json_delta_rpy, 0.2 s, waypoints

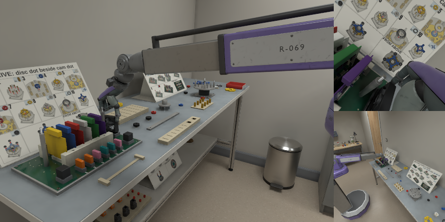R 816 -214 80, -10 4 -99, 97 -21 -11, 31, tips 15 9 123, 15 79 123, 7 32 70, -8 29 65, -17 31 57. Base. Camera 336 520 394, 30 -90 -32, -95 -32 2

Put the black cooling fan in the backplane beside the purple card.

{"arm": {"position": {"x": 3.2, "y": 0.1, "z": -3.2}, "grip": 0.17, "thumb": {"thumb_x": -0.7, "thumb_y": 21.0, "thumb_z": -4.0}, "index": {"index_x": 2.2, "index_y": -20.9, "index_z": -2.2}, "middle": {"middle_x": 0.0, "middle_y": 0.1, "middle_z": 0.0}, "ring": {"ring_x": -0.9, "ring_y": 0.0, "ring_z": -1.9}, "little": {"little_x": 0.8, "little_y": -0.8, "little_z": 1.1}}, "base": {"forward": 0.0, "left": 0.3, "turn_left": 0.0}}
